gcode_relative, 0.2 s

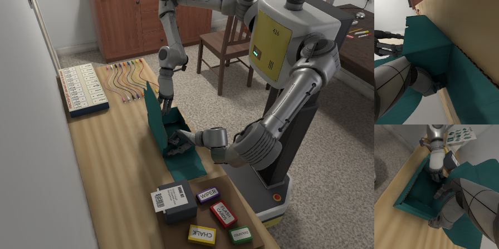R 530 -120 109, 27 -13 -95, 17 98 -9, 59, tips 12 13 134, 26 89 135, 7 89 135, -10 43 71. L 568 79 26, 86 10 -50, -11 99 1, 0, tips 17 -43 133, 26 -57 134, 6 -55 134, -11 -46 60. Base. Camera 778 806 911, -27 -67 -69, -94 35 3

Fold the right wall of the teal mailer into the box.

T1 G91 G1 X0.3 Y-2.3 Z-17.2 A-2.1 B-2.0 C3.6 S59.4
